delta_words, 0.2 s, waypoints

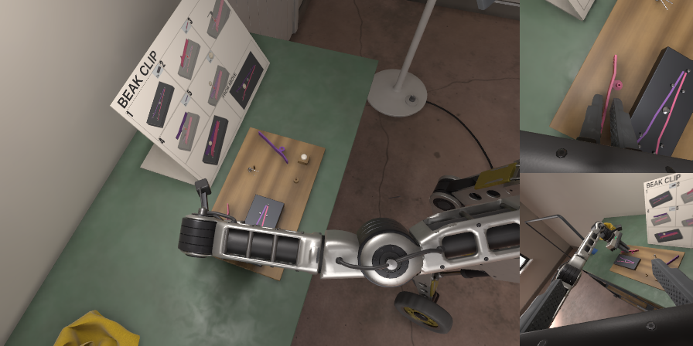R 265 379 500, -77 39 -50, -38 35 85, 110. L -128 764 268, 3 93 37, 100 0 -9, 12. Camera 797, -6 88 47, 100 6 0

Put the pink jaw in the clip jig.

R right 0 L down 4 tipaway 0
